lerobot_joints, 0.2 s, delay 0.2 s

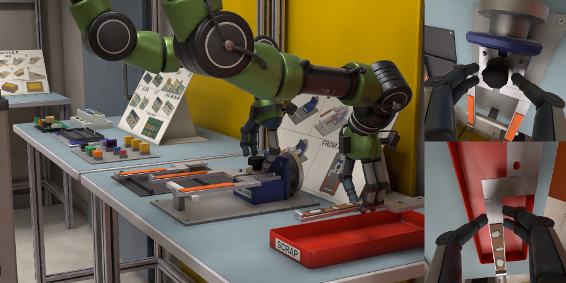R joints 6 18 65 38 -84 82, 574 -210 79, 3 -4 -100, -6 -100 4, 20, tips 0 -19 144, 12 18 146, -12 18 146. L joints -10 18 70 22 -85 98, 569 134 108, 1 30 -95, -2 -95 -30, 51, tips 0 35 145, 12 -33 147, -12 -33 146. Torso joints 845. Base. Camera -311 -1164 439, 50 85 -18, 86 -51 -1
{"right_j1.pos": 6.0, "right_j2.pos": 17.5, "right_j3.pos": 64.6, "right_j4.pos": 38.1, "right_j5.pos": -83.9, "right_j6.pos": 82.0, "right_grip.pos": 16, "right_thumb_x.pos": 0.0, "right_thumb_y.pos": -18.8, "right_thumb_z.pos": 144.3, "right_index_x.pos": 11.5, "right_index_y.pos": 18.1, "right_index_z.pos": 145.9, "right_middle_x.pos": -11.5, "right_middle_y.pos": 18.0, "right_middle_z.pos": 145.9, "left_j1.pos": -10.2, "left_j2.pos": 18.0, "left_j3.pos": 70.2, "left_j4.pos": 22.1, "left_j5.pos": -84.7, "left_j6.pos": 97.7, "left_grip.pos": 40, "left_thumb_x.pos": 0.0, "left_thumb_y.pos": 34.7, "left_thumb_z.pos": 145.3, "left_index_x.pos": 11.5, "left_index_y.pos": -33.2, "left_index_z.pos": 146.6, "left_middle_x.pos": -11.5, "left_middle_y.pos": -33.1, "left_middle_z.pos": 146.2, "t1.pos": 845.0, "forward.pos": 0.0, "left.pos": 0.0, "turn_left.pos": 0.0}

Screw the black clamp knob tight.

{"right_j1.pos": 6.0, "right_j2.pos": 17.5, "right_j3.pos": 64.7, "right_j4.pos": 38.0, "right_j5.pos": -84.0, "right_j6.pos": 82.1, "right_grip.pos": 4, "right_thumb_x.pos": 0.0, "right_thumb_y.pos": -6.0, "right_thumb_z.pos": 139.6, "right_index_x.pos": 11.5, "right_index_y.pos": 6.5, "right_index_z.pos": 142.0, "right_middle_x.pos": -11.5, "right_middle_y.pos": 5.2, "right_middle_z.pos": 141.0, "left_j1.pos": -9.0, "left_j2.pos": 16.4, "left_j3.pos": 71.7, "left_j4.pos": 19.2, "left_j5.pos": -70.3, "left_j6.pos": 130.4, "left_grip.pos": 26, "left_thumb_x.pos": 0.0, "left_thumb_y.pos": 22.7, "left_thumb_z.pos": 145.3, "left_index_x.pos": 11.5, "left_index_y.pos": -21.2, "left_index_z.pos": 146.6, "left_middle_x.pos": -11.5, "left_middle_y.pos": -22.1, "left_middle_z.pos": 146.2, "t1.pos": 845.1, "forward.pos": -0.1, "left.pos": -0.1, "turn_left.pos": 0.0}
